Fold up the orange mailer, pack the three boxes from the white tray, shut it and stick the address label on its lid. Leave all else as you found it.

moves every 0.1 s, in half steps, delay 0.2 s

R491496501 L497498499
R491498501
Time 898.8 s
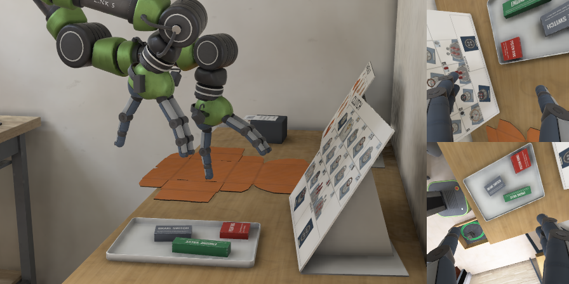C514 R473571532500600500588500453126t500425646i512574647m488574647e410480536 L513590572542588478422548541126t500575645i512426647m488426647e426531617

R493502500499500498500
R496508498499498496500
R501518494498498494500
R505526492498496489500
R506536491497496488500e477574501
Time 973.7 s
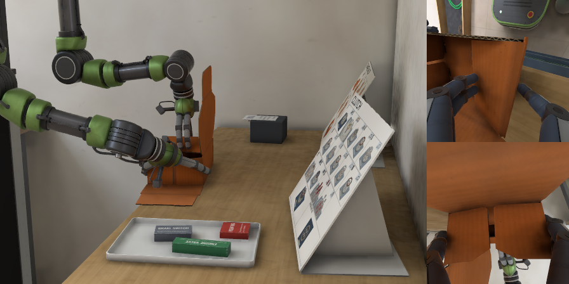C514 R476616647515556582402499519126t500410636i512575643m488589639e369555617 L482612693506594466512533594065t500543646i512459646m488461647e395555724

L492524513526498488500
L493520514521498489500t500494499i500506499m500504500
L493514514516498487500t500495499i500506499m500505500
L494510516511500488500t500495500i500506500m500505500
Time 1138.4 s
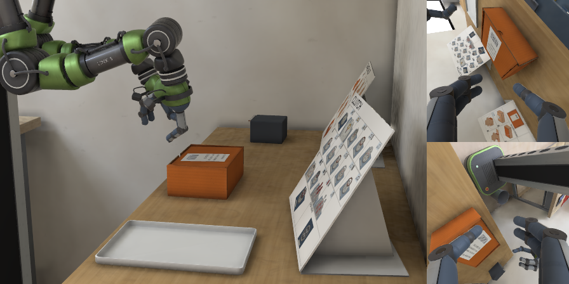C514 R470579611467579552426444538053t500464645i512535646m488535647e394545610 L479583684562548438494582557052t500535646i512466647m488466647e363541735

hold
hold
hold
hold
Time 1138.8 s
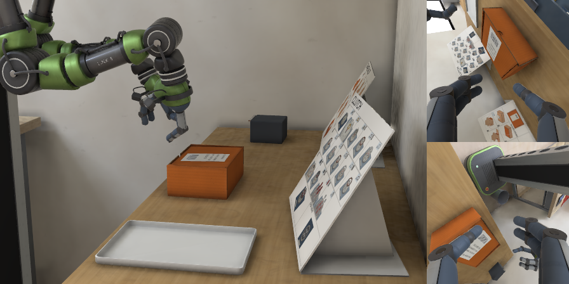C514 R470579611467579552426444538053t500464645i512535646m488535647e394545610 L479583684562548438494582557052t500535646i512466647m488466647e363541735

hold
hold
hold
hold
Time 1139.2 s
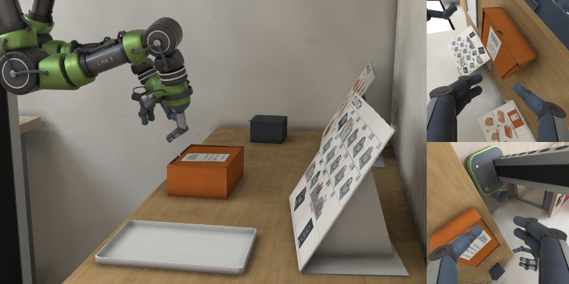C514 R470579611467579552426444538053t500464645i512535646m488535647e394545610 L479583684562548438494582557052t500535646i512466647m488466647e363541735

done
